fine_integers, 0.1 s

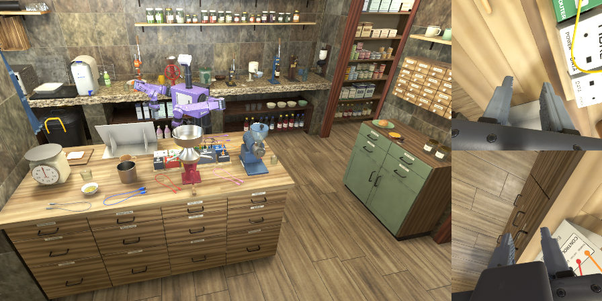R 433 -72 174, 10 4 -99, 11 99 5, 38. L 521 262 152, 7 -16 -98, 97 24 2, 38. Base. Camera 1796 1592 1128, -71 -47 -53, -56 83 1
43350,-7217,17374,1753,30375,630,3796,52112,26208,15201,18385,23525,-1334,3797,0,0,0

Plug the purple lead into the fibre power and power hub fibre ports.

43344,-7974,16199,-263,30123,-33,3796,50001,28333,13654,18381,24217,-1360,3797,1,0,0
